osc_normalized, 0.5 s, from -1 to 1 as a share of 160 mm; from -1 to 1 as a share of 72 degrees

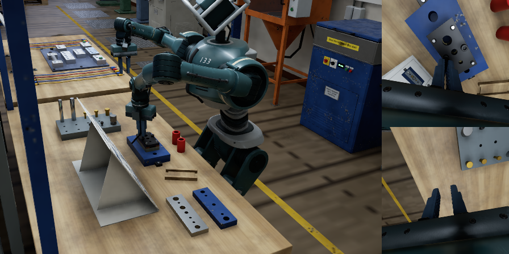R 289 -401 242, 0 0 -100, 100 0 0, 22. L 334 -44 98, -5 -4 -100, -70 71 0, 5. Base. Camera 800 1300 809, -41 -80 -43, -90 44 4

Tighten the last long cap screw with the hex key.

[0.000, 0.000, 0.000, 0.000, 0.000, 0.000, 0.60, 0.006, -0.015, -0.006, 0.002, -0.003, -0.308, 1.00, 0.000, 0.000, 0.000]
